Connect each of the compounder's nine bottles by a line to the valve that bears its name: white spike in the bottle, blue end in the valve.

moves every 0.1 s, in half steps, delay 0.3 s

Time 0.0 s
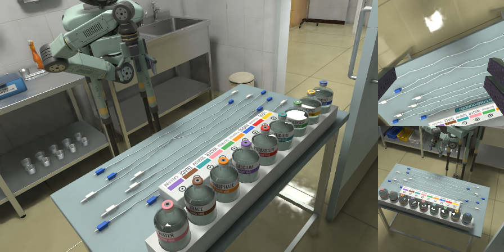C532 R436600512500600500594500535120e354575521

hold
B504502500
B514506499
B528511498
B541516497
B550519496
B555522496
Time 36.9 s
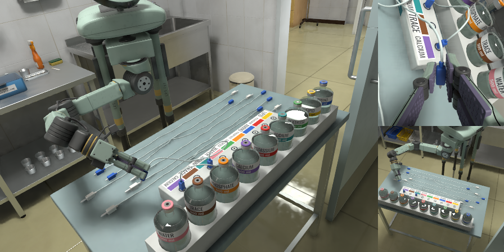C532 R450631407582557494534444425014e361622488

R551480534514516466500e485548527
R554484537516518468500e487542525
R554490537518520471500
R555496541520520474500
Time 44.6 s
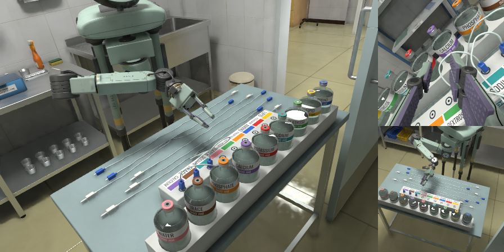C532 R503618453559535427429566475026e380590480

R537522588538504506500
R536526593536504508500e589488474
R533530598536506510500e606512467
R533530601537506512500
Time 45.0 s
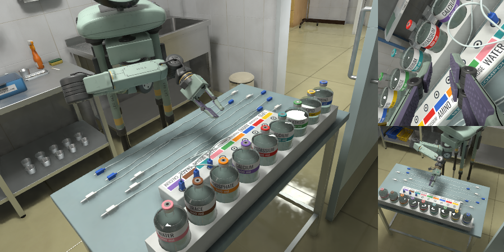C532 R511622470557554438429570496026e396589472

R531532605537508515500
R528530602534508514500
R525532607534508514500
R523532606533510517500e601490510
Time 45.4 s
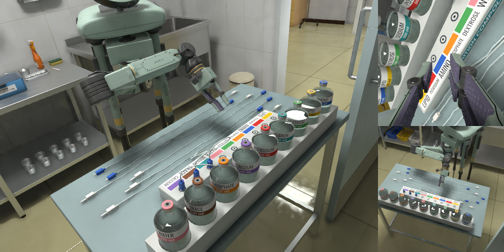C532 R518628489551571451425564515026e413591467

R519530604532512518500e599490517
R520528608532512518500e599496520
R518528605531512517500e593506522
R516528606532514518500e591510526
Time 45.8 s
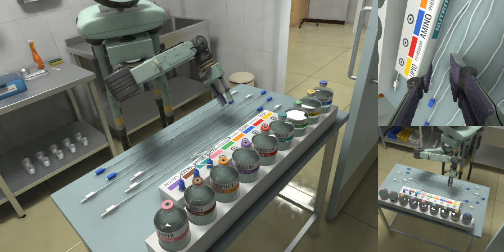C532 R523634511539586467420549534026e435588468

R514528603530516520500
R513528599529516518500
R512528587526514518500
R509526571522514516500
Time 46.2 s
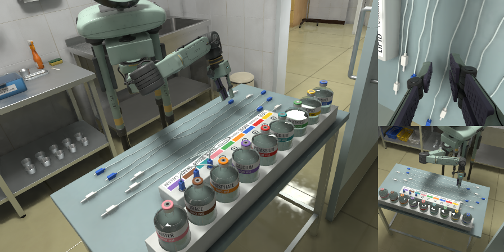C532 R526640534524596484419528551026e456588473

R505524549517512512500e534518514
R502520529512508509500
R501512512508506504500
R501506504
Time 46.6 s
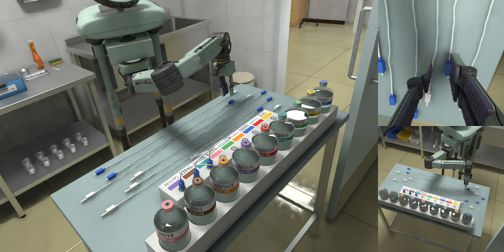C532 R529646553509600500423507564026e471593479

R500502500
hold
hold
R503518500
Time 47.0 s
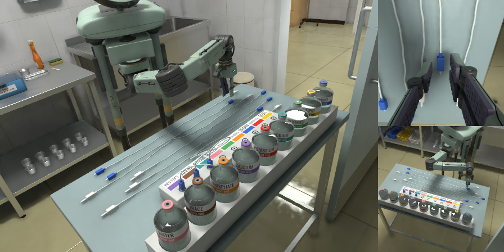C532 R529649557505600506426500568026e473595480

R504544502498498501500
R504552502
R504546502e507516500
R501530502
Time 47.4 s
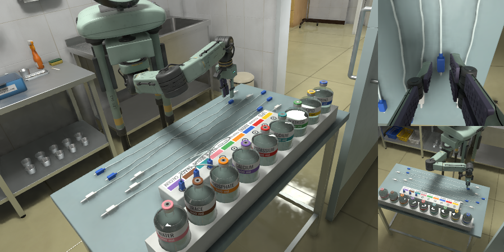C532 R529652557505600506426500567026e473596480

R501518502
hold
R500502500
R498500501500500500474
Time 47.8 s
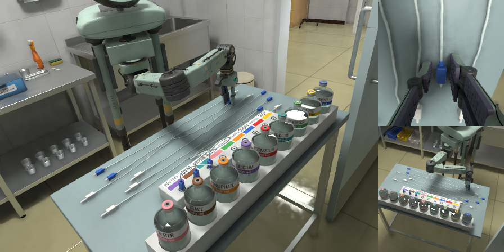C532 R530660557505600506426500567026e475600480

hold
hold
hold
hold
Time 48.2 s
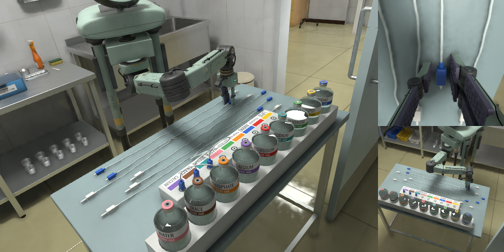C532 R530661557505600506426500567024e475600480

hold
hold
hold
R500484490493494498500
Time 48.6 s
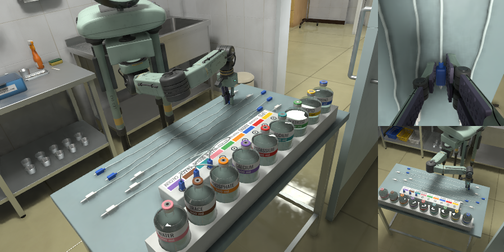C532 R530661557505600506426500567014e475600480

R499470478488488497500
R494458459479482496500
R492452441474478495500
R492450428471478495500e462448497
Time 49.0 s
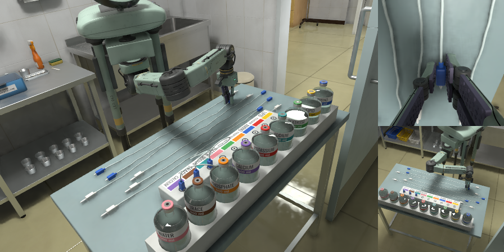C532 R530659556506600503424503565014e475599480

R495450421470478493500e455450494
R495448415468478492500e449458489
R496448410468478492500e445464487
R496448407468478494500e440464488
